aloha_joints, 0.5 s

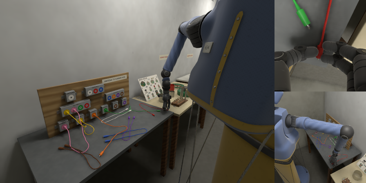R joints 56 112 -126 118 -25 -12 -152, 57 -702 18, -5 5 -100, -58 -82 -1, 6, tips 0 -16 158, 15 13 160, -15 12 160. Torso joints 881. Base. Camera 501 461 610, -13 -94 -31, -99 13 0
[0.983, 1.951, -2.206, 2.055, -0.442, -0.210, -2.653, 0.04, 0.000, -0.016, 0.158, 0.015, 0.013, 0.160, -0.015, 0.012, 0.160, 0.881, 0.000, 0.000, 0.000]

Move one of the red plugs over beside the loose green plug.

[0.889, 1.893, -2.197, 2.034, -0.346, -0.220, -2.642, 0.00, 0.000, -0.008, 0.154, 0.015, 0.007, 0.157, -0.015, 0.004, 0.157, 0.881, 0.000, 0.000, -0.001]
